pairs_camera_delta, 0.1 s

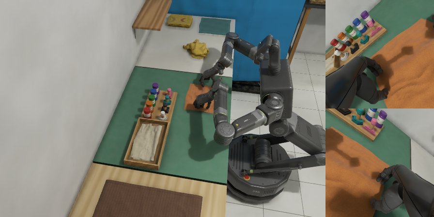R 308 -159 1985, 6 76 64, -97 -11 22, 45, tips 15 16 124, 24 77 126, 6 76 125, -10 40 66, -21 39 59. L 255 -10 1839, 10 67 73, 95 14 -26, 41, tips 15 -20 124, 23 -76 126, 6 -76 125, -10 -40 66, -21 -39 59. Base. Camera 1327, -1 -71 -71

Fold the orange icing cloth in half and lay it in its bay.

R: position x=-3 y=+0 z=+2 rotation rx=-0.2 ry=+1.3 rz=-1.2 grip=-7 thumb thumb_x=+0 thumb_y=+7 thumb_z=-1 index index_x=-1 index_y=-5 index_z=+0 middle middle_x=+0 middle_y=-4 middle_z=+0 ring ring_x=+0 ring_y=+0 ring_z=-1 little little_x=+0 little_y=+1 little_z=-1 | L: position x=-2 y=-1 z=+1 rotation rx=-0.3 ry=+1.1 rz=-1.1 grip=-19 thumb thumb_x=+0 thumb_y=-7 thumb_z=-1 index index_x=+0 index_y=+6 index_z=-1 middle middle_x=+0 middle_y=+5 middle_z=-1 ring ring_x=+0 ring_y=+0 ring_z=-1 little little_x=+0 little_y=+0 little_z=-1 | base forward=+0 left=+0 turn_left=+0.0
